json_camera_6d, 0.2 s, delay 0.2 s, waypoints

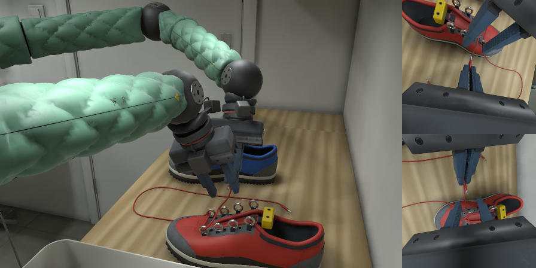R 42 103 669, 40 78 48, 90 -23 -36, 36. L 63 92 724, -11 99 -10, -97 -9 24, 4. Base. Camera 467, -1 -92 -38
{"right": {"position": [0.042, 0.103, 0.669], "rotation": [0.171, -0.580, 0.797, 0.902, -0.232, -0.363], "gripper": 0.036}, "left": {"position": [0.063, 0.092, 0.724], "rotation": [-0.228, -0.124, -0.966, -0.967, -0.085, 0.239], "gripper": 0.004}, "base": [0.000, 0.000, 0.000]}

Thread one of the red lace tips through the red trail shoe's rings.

{"right": {"position": [0.021, 0.120, 0.613], "rotation": [0.202, -0.526, 0.826, 0.901, -0.230, -0.367], "gripper": 0.036}, "left": {"position": [0.056, 0.123, 0.698], "rotation": [-0.233, -0.203, -0.951, -0.962, -0.094, 0.256], "gripper": 0.000}, "base": [0.000, 0.000, 0.000]}
